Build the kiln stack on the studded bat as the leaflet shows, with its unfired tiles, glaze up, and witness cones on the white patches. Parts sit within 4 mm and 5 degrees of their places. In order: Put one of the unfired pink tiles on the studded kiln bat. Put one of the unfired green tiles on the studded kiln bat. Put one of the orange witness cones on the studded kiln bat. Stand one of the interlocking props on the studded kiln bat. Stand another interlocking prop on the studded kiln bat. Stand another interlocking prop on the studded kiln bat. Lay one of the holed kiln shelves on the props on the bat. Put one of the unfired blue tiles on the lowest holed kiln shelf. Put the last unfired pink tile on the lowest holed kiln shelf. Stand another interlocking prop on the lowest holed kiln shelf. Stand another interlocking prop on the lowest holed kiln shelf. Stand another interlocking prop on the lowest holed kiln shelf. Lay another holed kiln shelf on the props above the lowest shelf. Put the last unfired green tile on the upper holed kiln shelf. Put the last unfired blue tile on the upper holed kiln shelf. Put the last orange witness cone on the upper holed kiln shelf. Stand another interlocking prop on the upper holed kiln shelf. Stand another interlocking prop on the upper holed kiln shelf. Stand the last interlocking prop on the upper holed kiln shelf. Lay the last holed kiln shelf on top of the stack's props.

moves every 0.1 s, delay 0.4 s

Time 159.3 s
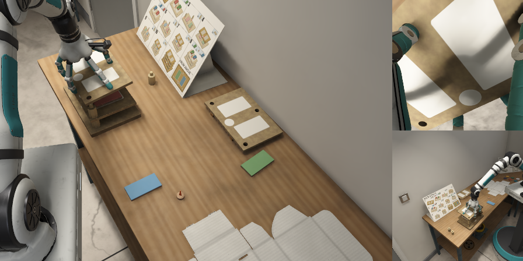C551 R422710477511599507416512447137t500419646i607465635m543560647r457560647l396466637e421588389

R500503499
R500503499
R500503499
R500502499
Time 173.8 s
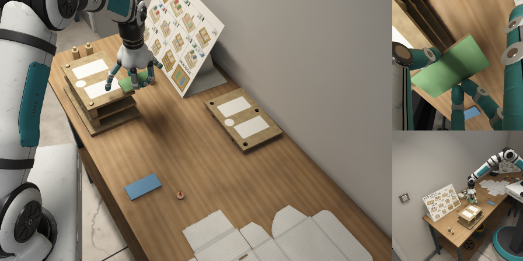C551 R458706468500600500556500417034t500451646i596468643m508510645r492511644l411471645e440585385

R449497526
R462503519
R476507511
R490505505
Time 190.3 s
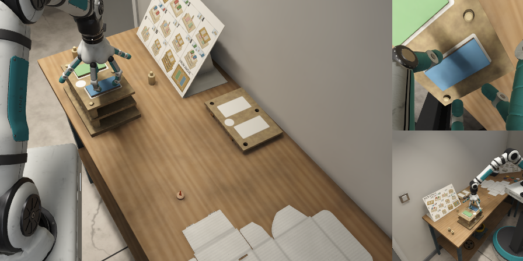C551 R435706469500600500554500416091t500446650i606466636m531543650r469543650l394466635e430584385

Rt500497499i499500500r498503499
Rt500497499
R500498498t500502499i498500500m499499500r501499500l502501500
R504493493500498499500t500506500i496501500m497496500r503496500l505502500
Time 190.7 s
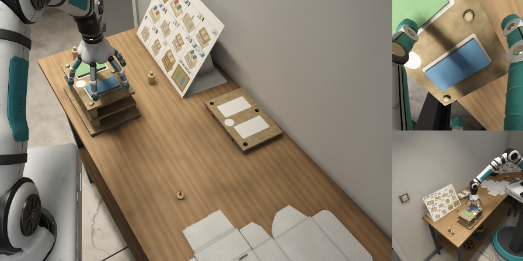C551 R435706469500600500554500416158t500412647i587472646m552572647r448571647l414472646e430584385

R511488485500494499500t500510500i493502500m495493500r505493500l508503500
R522491471501489500500t500510500i491503500m494492500r506492500l510503500
R533500458500485500500t500509500i490503500m494492500r506492500l510503500
R539508451500481500500t500507500i490504500m494492500r506492500l510503500
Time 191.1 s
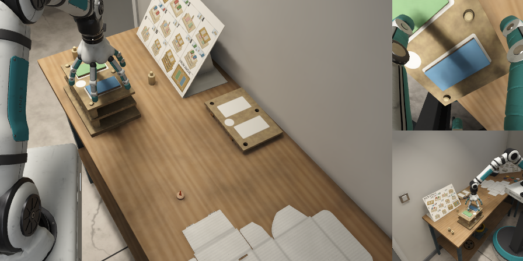C551 R435706468500600500554500416158t500411647i584472647m552572647r448572647l416472647e431583384

R540513450500478500500t500506500i490504500m494491500r506491500l510503500
R539516449499476500500t500505500i490504500m494491500r507491500l511504500
R539518449499475500500t500506500i489503500m494491500r507491500l511504500
R539519449500474499500t500507500i489503500m494491500r507491500l511504500
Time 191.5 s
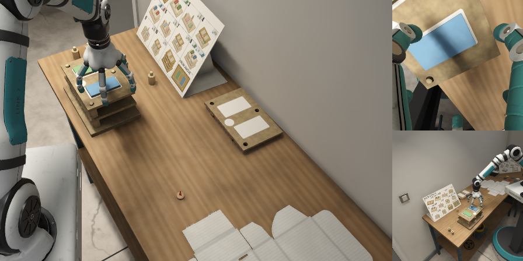C551 R446704455500600501569500427137t500424647i573476647m545562647r455562647l428476647e436575375

R539520449500473499500t500508500i489503500m493491500r507491500l511503500
R538519450499473499500t500508500i489503500m493491500r507491500l511503500
R538519450499473500500t500508500i489504500m493491500r507490500l511504500
R539519450500474500500t500509500i489504500m493491500r507490500l511504500
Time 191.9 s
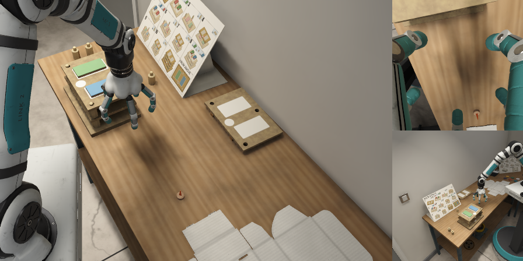C551 R463712434500600501590500456115t500431647i561480647m538552647r463551647l440481647e444572369

R539519450500476499500t500509500i489504500m493491500r507490500l511504500
R537519451500479499500t500510500i489504500m493490500r507490500l512504500
R535518453499481499500t500510500i489504500m493490500r507490500l512504500
R528514463499486499500t500511500i489504500m493490500r507490500l511503500
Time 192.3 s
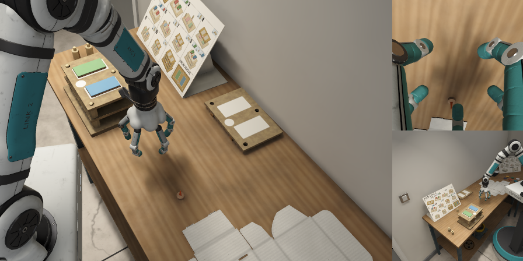C551 R480720413500600500600500494090t500441647i548484647m530541647r471540647l453485647e454572364

R519509474500491499500t500511500i494502500m496495500r503495500l505502500
R509504486t500511500i494502500m496495500r503496500l504501500
Rt500511500
R500499499t500502499i496501499m498497499r502497499l503501499
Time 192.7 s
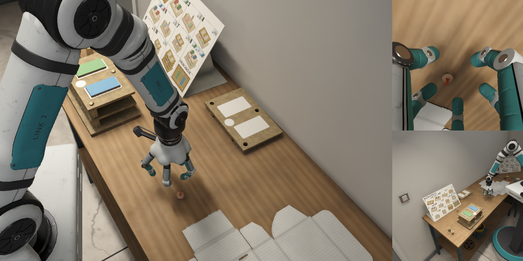C551 R496729393500600500597500523064t500453647i535489647m522530647r479529647l466489647e466575359

Rt500504498i492502497m495493497r505493497l508503497
R500500499500499500500t500503500i498500500m499498500r501499500l502501500
R500510499499496500500i499500500m499499500r500500501l501500500
R500522499499493500500t500503501m501501501
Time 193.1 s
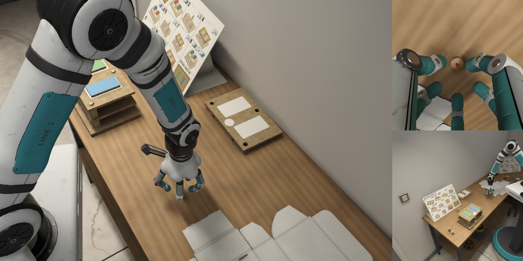C551 R500730388500600501596500528046t500467647i529491647m517524647r483524647l471491647e468575358

R499527499500493500500t500501500i499500500m500499500r501500500
R499525499500494500500t500504498i494502498m496495498r504494497l506502498
R499518499t500501500i500500501m500499500r501499500l500500501
R499511499t500504501i498501501m498498501r502497501l502501501
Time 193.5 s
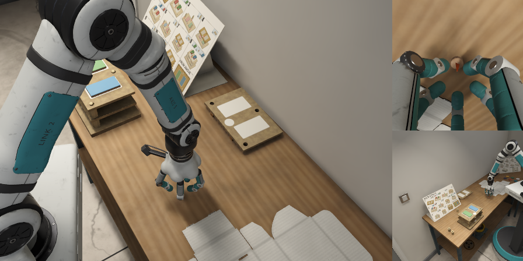C551 R500733388500600500595500532039t500470647i525492646m515521646r484521647l475492646e471579361

R499505499t500506501i496501501m497496501r503496501l504501501
Rt500510500i492503500m495493500r505492500l508503500
Rt500511500i493503500m497496500r503495500l510503500
Rt500505500i495502500m497496500r503496500l505502500
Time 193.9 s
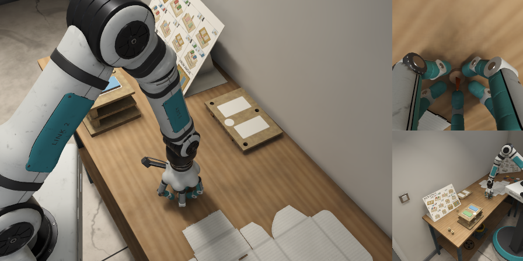C551 R500743388500600499592500538034t500472646i523492646m514519646r486519646l477492646e475585365

Rt500501499i498501499m498498499r502498499l502501499
Rt500503497i493501496m495493496r505493496l506501496
Rt500506496i490503494m494491494r507491494l509503494
Rm494492495r506492495
